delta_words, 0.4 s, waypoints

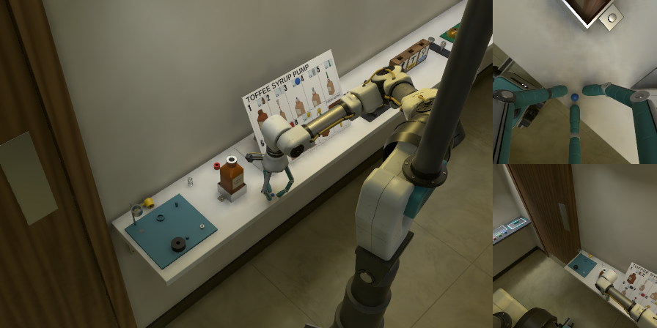R 102 1407 1181, 0 100 0, 53 0 85, 25, tips 0 -19 200, 16 10 199, -16 9 199. Base. Camera 1410, 1 73 68, 100 -1 0

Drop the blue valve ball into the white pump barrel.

R down 1 tipaway 0 close 10t500505500i496498500m504498500 B500501500
